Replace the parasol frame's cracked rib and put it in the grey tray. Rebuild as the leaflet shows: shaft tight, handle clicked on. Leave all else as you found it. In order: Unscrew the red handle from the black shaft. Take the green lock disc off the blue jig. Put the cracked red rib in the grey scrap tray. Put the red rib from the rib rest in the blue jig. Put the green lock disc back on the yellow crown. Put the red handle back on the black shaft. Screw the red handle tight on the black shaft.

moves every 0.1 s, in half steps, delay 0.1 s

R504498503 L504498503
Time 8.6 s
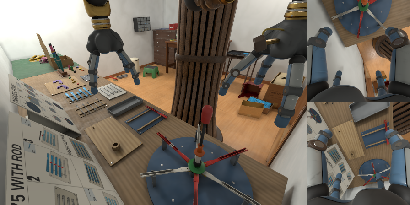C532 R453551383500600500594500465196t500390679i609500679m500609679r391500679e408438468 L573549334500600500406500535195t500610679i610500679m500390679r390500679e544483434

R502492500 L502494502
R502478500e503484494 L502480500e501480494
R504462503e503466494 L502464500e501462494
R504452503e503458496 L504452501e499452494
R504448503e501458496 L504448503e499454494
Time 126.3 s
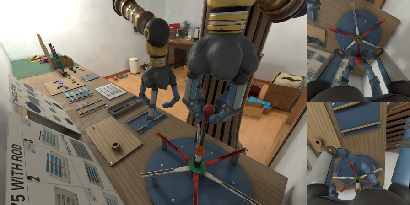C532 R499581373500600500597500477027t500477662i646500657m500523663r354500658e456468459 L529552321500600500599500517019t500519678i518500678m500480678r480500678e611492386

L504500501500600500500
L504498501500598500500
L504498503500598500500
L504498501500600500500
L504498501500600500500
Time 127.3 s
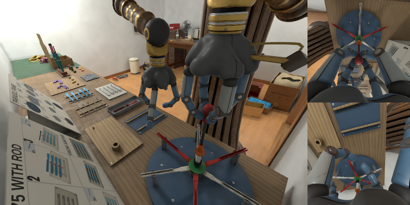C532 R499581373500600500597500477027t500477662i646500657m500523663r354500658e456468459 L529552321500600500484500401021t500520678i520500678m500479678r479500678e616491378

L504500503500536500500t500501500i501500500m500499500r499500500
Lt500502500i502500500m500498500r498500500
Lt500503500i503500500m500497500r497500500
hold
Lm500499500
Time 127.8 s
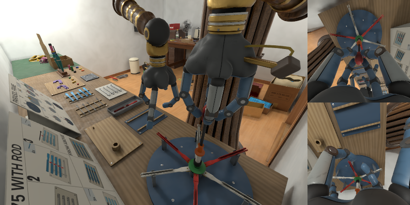C532 R499581373500600500597500477027t500477662i646500657m500523663r354500658e456468459 L529552321500600500469500405028t500523679i523500678m500476678r476501678e617491378

L502498500500478502500
L502498500500438502500t500501500i501500500
L504498503500408500500i502500500m500499500
L504498503500400500500t500502500
L502498502500400500500
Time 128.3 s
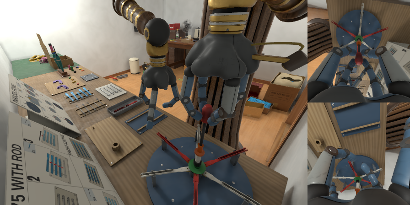C532 R499581373500600500597500477027t500477662i646500657m500523663r354500658e456468459 L529552321500600500528500404030t500525679i525500678m500475678r475501678e616492380

L502498500500400500500r499499500
L504498501500400500500
L504498501500400500500
L502498500500400498500
L502498500500402498500e480496511
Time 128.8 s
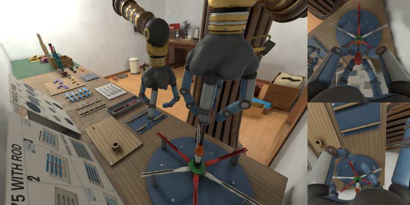C532 R499581373500600500597500477027t500477662i646500657m500523663r354500658e456468459 L530552321500600500594500467031t500526679i525500678m500475678r474500679e613492383

L502498502500402500500
L504498503498400500500
L504498501498400500500
L504498501500400500500
L502498502500400500500
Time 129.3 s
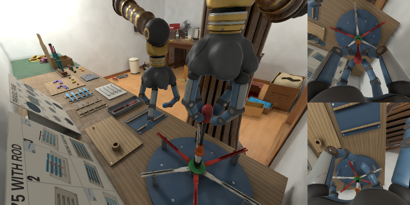C532 R499581374500600500597500477027t500477662i646500657m500523663r354500658e456468459 L530552321500600500582500558031t500526679i525500678m500475678r474500679e610492387

L502498500500400500500
L502498500500402500500
L502498502500402500500
L504498503498400500500
L504498501498400500500
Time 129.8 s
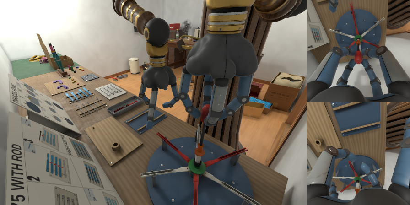C532 R499581373500600500597500477027t500477662i646500657m500523663r354500658e456468459 L529552321501600500501500600031t500526679i525500678m500475678r474500679e607492390

L504498501500400502500
L504496501500400502500
L504498503500402500500
L502498502500402500500
L502498502498400500500
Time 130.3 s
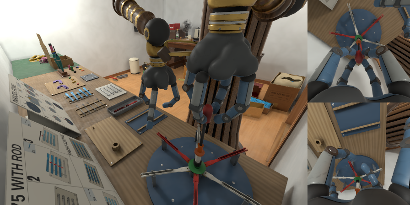C532 R499581373500600500597500477027t500477662i646500657m500523663r354500658e456468458 L529552321500600501419499559031t500526679i525500678m500475678r474500679e605492393

L502498500498400500500
L504498503500400500500t500497500i497500500m500502500r503500500
L504498503500400500500t500496500i496500500m500504500r504500500
L504498501500406500500t500496500i496500500r504500500e478492513
L504498501500440500500t500496500i495500500m500504500r505500500
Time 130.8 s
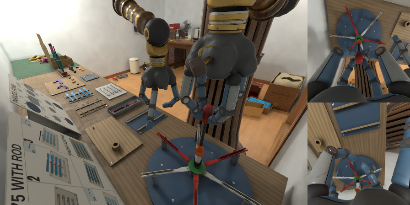C532 R499581373500600500597500476027t500477662i646500657m500523663r354500658e456468458 L530551321500600500405500469025t500522679i522500679m500478678r477500679e601491396

L502498502500478500500t500496500i495500500m500504500r505500500
Lt500501500i499500500m500501500r500501500
Lt500496497i493500496m500507496r507501496
Lt500490494i485500491m500515491r516501491
Lt500485492i478500487m500520488r522500487
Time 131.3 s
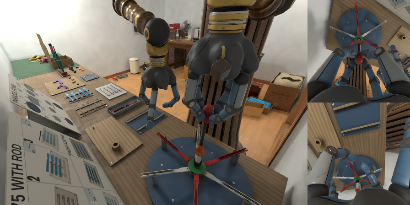C532 R499581373500600500597500477027t500477662i646500657m500523663r354500658e456468458 L529551321500600501408500460020t500520678i519500678m500480678r480500678e601491397

Li479500488
L504498501i480500488
hold
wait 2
L504498501500542500500
L504498501500584500500
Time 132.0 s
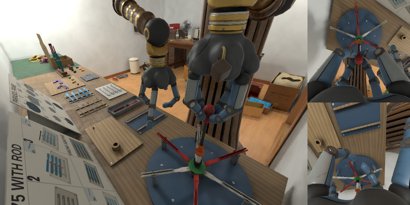C532 R499581373500600500597500477027t500477662i646500657m500523663r354500658e456468458 L530552321500600500404500472019t500519678i519500678m500481678r480500678e601491396

L504498501500600500500
L504498501500600500500
L504498503500600500500
L502498502500600502500
L504498503500600502500
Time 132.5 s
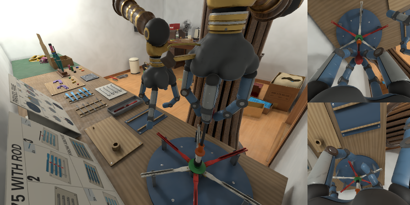C532 R499581373500600500597500477027t500477662i646500657m500523663r354500658e456468459 L530552321500600500421500562019t500519678i519500678m500481678r480500678e605492393

L504498501500600500500
L504498501500598500500
L502498500502598500500
L502498500500600500500
L502498500500600500500
